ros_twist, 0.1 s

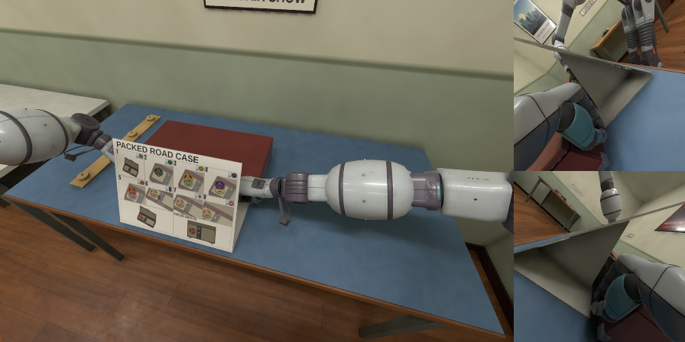R 590 181 39, 22 37 -90, 3 92 38, 0, tips 22 41 153, 25 68 156, 9 54 93. L 591 599 41, 18 -20 -96, 20 96 -17, 0, tips 22 -44 153, 24 -70 155, 9 -54 90. Base. Head 15 48. Camera 183 20 660, 65 17 -74, 25 -97 0

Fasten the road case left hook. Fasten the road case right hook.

right_twist: {linear: {x: 0.000, y: 0.000, z: 0.000}, angular: {x: 0.00, y: 0.00, z: 0.00}}
right_gripper: {position: 0.000}
right_thumb: {thumb_x: 0.010, thumb_y: 0.054, thumb_z: -0.021}
right_index: {index_x: 0.012, index_y: -0.056, index_z: -0.020}
right_middle: {middle_x: 0.000, middle_y: -0.010, middle_z: -0.010}
left_twist: {linear: {x: 0.000, y: 0.000, z: 0.000}, angular: {x: 0.00, y: 0.00, z: 0.00}}
left_gripper: {position: 0.000}
left_thumb: {thumb_x: 0.000, thumb_y: 0.000, thumb_z: 0.000}
left_index: {index_x: 0.011, index_y: 0.005, index_z: 0.008}
left_middle: {middle_x: 0.000, middle_y: 0.000, middle_z: -0.019}
cmd_vel: {linear: {x: 0.000, y: 0.000}, angular: {z: 0.00}}
head: {pan: 0.00, tilt: 0.00}
